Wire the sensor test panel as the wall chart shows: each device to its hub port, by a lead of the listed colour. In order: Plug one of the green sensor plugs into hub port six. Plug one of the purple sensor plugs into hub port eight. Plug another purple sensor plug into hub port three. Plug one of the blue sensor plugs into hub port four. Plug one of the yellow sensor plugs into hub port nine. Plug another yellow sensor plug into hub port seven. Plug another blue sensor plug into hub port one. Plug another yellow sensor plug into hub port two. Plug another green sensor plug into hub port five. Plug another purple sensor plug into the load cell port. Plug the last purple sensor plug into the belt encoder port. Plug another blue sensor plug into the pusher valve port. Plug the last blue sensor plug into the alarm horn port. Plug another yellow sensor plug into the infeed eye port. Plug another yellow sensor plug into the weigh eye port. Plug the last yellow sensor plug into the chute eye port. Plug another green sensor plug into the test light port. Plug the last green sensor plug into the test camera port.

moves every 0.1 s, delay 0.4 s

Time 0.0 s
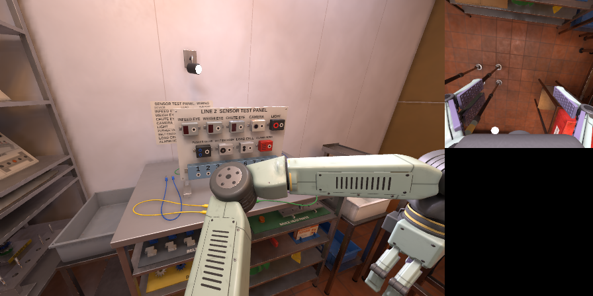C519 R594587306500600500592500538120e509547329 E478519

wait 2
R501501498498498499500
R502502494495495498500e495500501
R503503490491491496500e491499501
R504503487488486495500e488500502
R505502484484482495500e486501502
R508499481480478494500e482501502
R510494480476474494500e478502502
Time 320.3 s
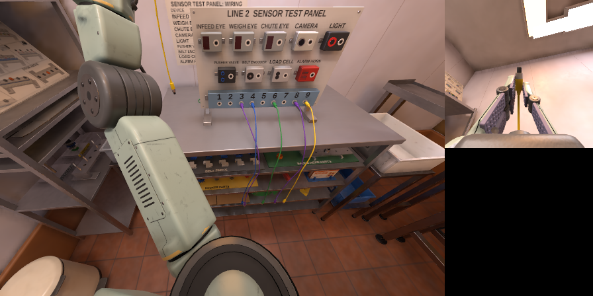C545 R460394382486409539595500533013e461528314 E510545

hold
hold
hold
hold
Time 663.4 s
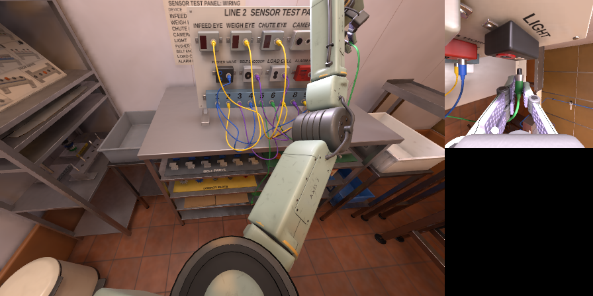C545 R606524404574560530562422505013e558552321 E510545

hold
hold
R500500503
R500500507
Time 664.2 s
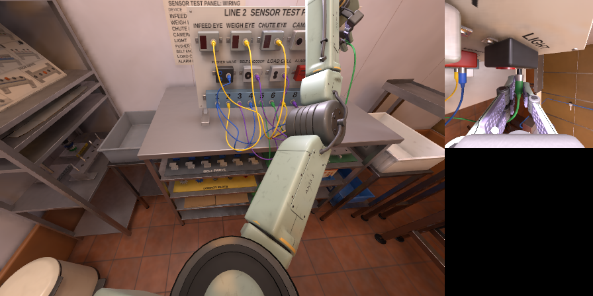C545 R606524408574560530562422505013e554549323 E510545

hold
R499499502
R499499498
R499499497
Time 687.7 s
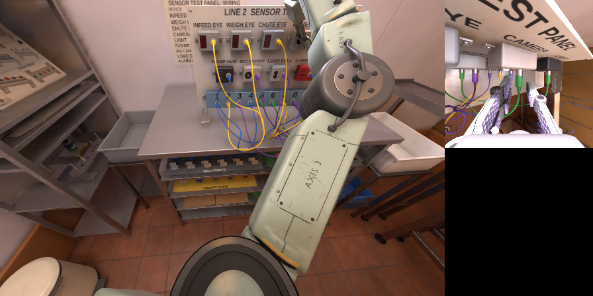C545 R575519404560574531576435506029e551525310 E510545

hold
R500497491
R503495480
R513495468
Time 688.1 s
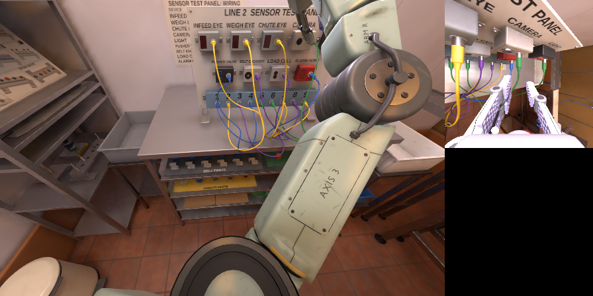C545 R572515396560574531576435506029e554525308 E510545

R525496460
R536499460e531502463
R544501462
R548503464
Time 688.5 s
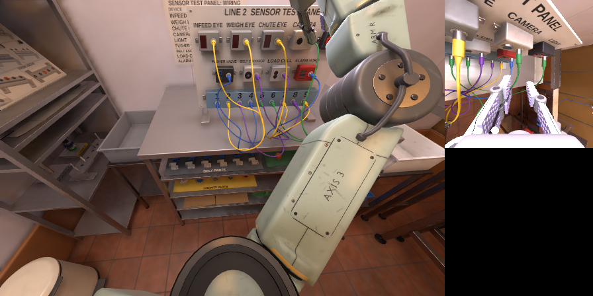C545 R573514391560574531576435506029e559525302 E510545

R548504465
R547503466e521508468
R546503467e518507469
R535502474
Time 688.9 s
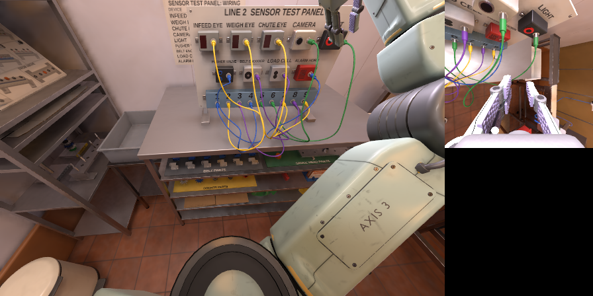C545 R585513377560573531576435506029e569526291 E510545

R524502483
R512501492
hold
hold
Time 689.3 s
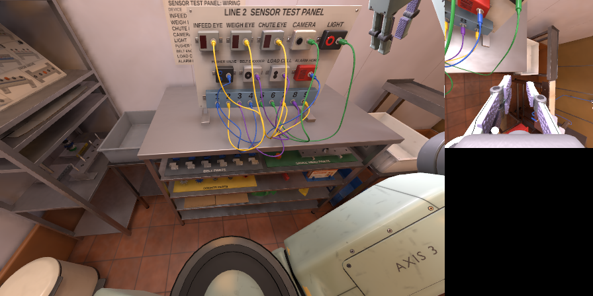C545 R605515363560574531576436506029e578530277 E510545

hold
hold
hold
hold
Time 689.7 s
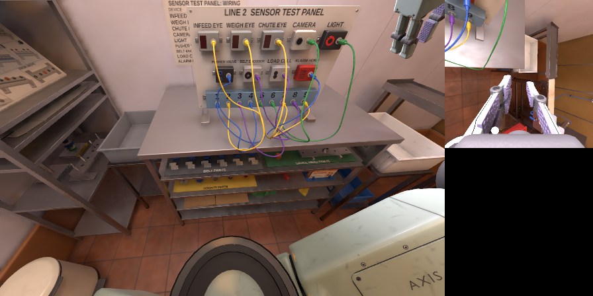C545 R611515358560574531576436506029e580532273 E510545

hold
hold
hold
hold
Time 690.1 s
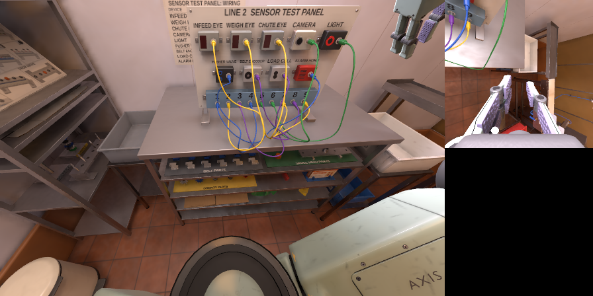C545 R611515358560574531576436506029e580532274 E510545

hold
hold
hold
hold
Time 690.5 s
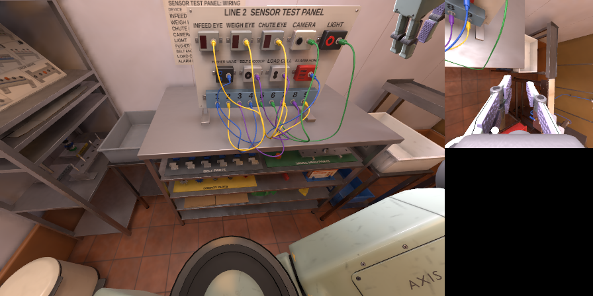C545 R611515358560574531576436506029e580532274 E510545

done
